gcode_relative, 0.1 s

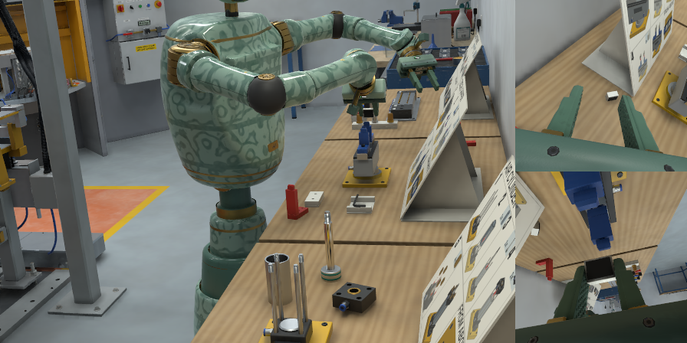R 426 57 188, -17 68 -71, -97 -24 0, 29. L 510 330 205, 54 -63 -55, -76 -65 0, 42. Base. Camera 1147 -1761 610, -49 82 -28, 87 49 -9

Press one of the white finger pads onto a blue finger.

T1 G91 G1 X-0.5 Y0.1 Z-0.6 A0.0 B0.0 C0.0 S19.4
